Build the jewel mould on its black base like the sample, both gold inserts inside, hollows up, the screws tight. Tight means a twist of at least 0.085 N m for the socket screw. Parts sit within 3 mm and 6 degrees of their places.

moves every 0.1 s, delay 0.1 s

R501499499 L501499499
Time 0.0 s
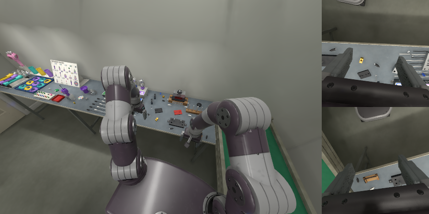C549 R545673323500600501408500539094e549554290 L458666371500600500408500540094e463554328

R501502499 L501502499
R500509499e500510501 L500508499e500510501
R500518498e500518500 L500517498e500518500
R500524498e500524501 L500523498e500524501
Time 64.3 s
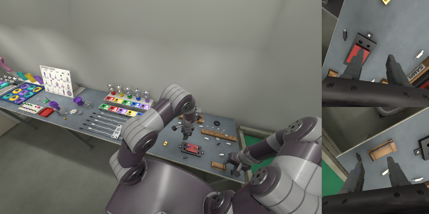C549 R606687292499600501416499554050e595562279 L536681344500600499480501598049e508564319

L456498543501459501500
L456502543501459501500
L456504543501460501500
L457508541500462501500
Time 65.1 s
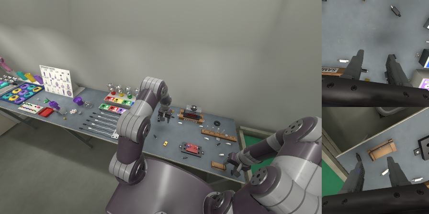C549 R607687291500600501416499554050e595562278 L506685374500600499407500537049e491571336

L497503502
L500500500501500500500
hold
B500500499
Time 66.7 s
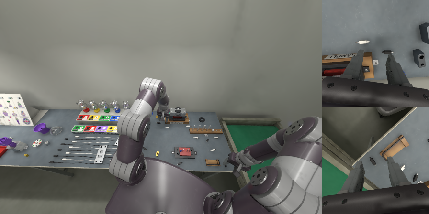C549 R606687291500600501416499554050e595561278 L504687376499600500405499530049e490572337

hold
L499500502
L496496504500499500500
L492493508500498500500
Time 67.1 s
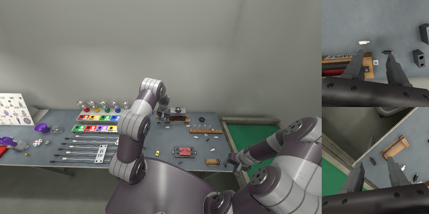C549 R607687291500600501416499554050e595562278 L504687376499600500405499530049e490572338

L484497519500495500500
L477504529500493500500
L472512538500492500500
L469518542500491500500
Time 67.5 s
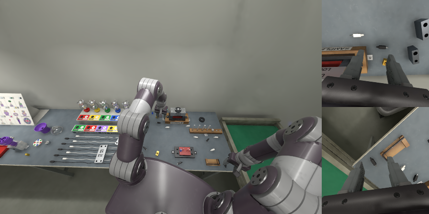C549 R607687292500600501416499554050e595562279 L497687386499600499403500523049e484578344

L468522543501490500500
L468524542501490500500
L471525537501492500500
L476525531501493500500
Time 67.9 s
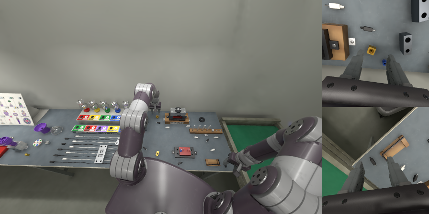C549 R607687291500600501416499554050e595561278 L486695401500600499401500511049e479590351

L484522521502495500500
L491516511
L497508504501499501500
hold
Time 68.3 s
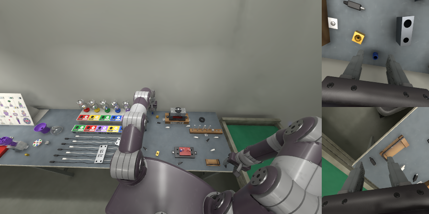C549 R607687291500600501416499554050e595561278 L478705411500600499400500503049e474606355

L500499500501500500500
L500499499
hold
L500500499500500500480
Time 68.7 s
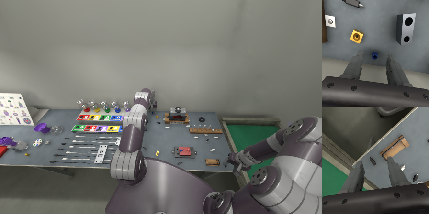C549 R607687291500600501416499554050e595561278 L478705411500600500400500503049e474606355

L499504501
L499509503
L499517502
L499521501
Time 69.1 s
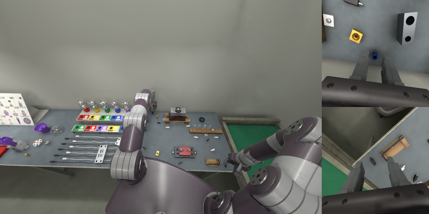C549 R607687291500600501416499554050e595561278 L478708412499600499400499503029e474612356

L499519500
L500512500
L500505499
L500502498
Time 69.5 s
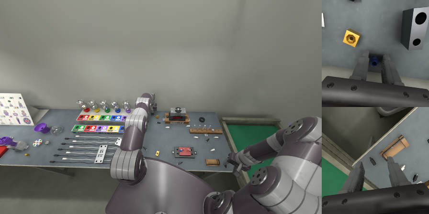C549 R607687291500600501416499554050e595561278 L478715412499600499400499503029e474618355

hold
hold
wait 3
L500498498
hold
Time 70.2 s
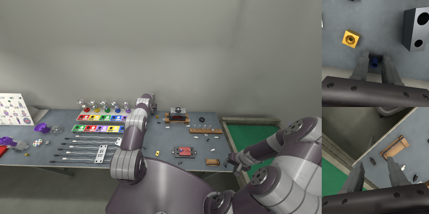C549 R607687291500600501416499554050e595561278 L478716412499600500400499503029e474618356

hold
hold
L500499499500500500470
hold
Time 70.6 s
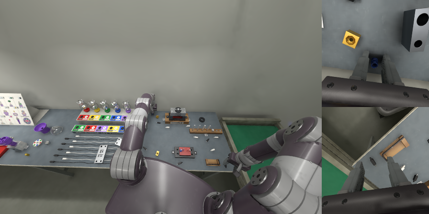C549 R607687291500600501416499554050e595561278 L478715412499600500400499503018e474618356

hold
hold
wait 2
L500489499
L501479497
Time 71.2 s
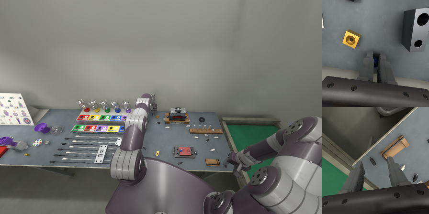C549 R607687291500600501416499554050e595561278 L478715412499600500400499503014e474618356

L507471490500504500500
L515470479500509500500
L526471467500516500500
L533474456499521500500
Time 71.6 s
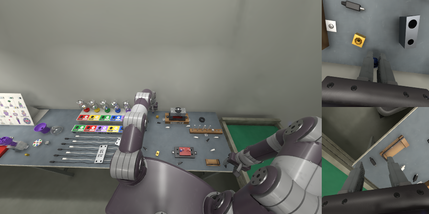C549 R607687291500600501416499554050e595562278 L482704407500600501401499512014e478598353

L538478449499523500500
L539482447499524500500
L540485447499525500500
L540487448499526500500
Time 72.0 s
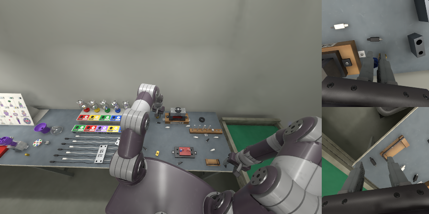C549 R607687291500600501416499554050e595562279 L498696387499600501410499544014e488582344

L540489447498526500500
L540490447498525500500
L540491447499525500500
L540492446499526500500
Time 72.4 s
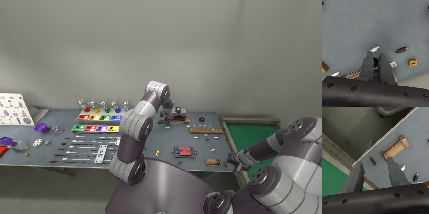C549 R607687291500600501416499554050e595562279 L515691366499600500431499573014e500573332

L541493446499526499500
R499499499 L541495446499526499500
L541496446499526499500
L540497446499526500500
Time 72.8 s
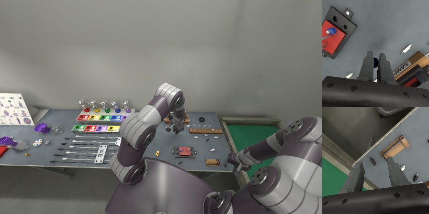C549 R606687291500600501416499554050e595562279 L530689347499600501458499591014e508570322

L539499449499525500500
L536502453499523499500
L528506463498518499500
L519509475499512499500
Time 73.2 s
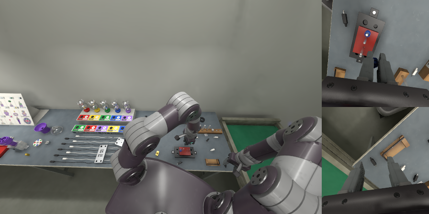C549 R606687292500600501416499554050e594562279 L546689327499600501492499600014e519569309

L509514487499506499500
L502515495
L499510499
L499503500
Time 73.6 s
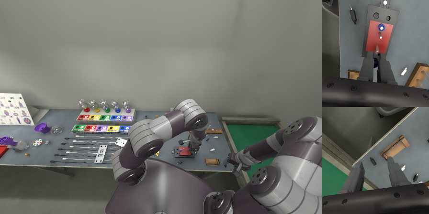C549 R606687292500600501416499554050e594562279 L551695320499600500503500600014e524574306

hold
hold
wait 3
L499500500
hold
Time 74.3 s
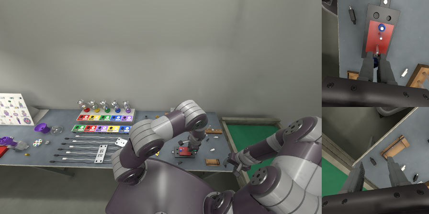C549 R606687292500600501416499554050e594562279 L551695320499600500503500600014e524575306

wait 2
L498500500
L497501501
L496502501
L496502500
